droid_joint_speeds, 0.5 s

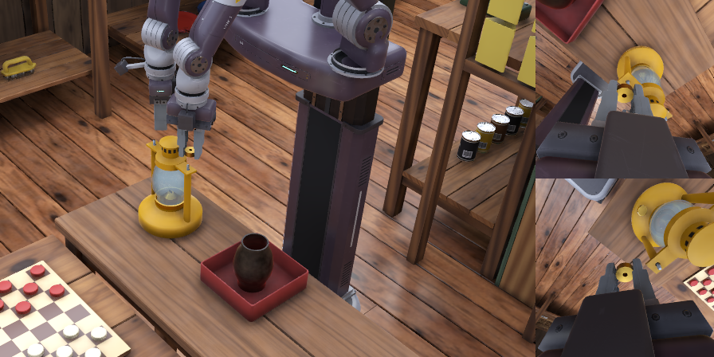R joints -15 42 4 119 1 15 -127, 396 -96 1013, 0 0 -100, 62 79 0, 25. L joints -17 28 32 88 0 31 52, 446 72 1040, 0 0 -100, 57 -82 0, 23. Torso joints 865. Base. Camera 1351 1140 1983, -60 -55 -58, -71 70 8

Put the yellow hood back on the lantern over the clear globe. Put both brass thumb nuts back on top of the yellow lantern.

[-0.09, 0.00, -0.10, -0.23, -0.04, 0.33, -1.06, 1.00, -0.01, 0.00, -0.01, 0.00, 0.00, 0.01, 0.05, 1.00, 0.000, 0.000, 0.000, 0.000]
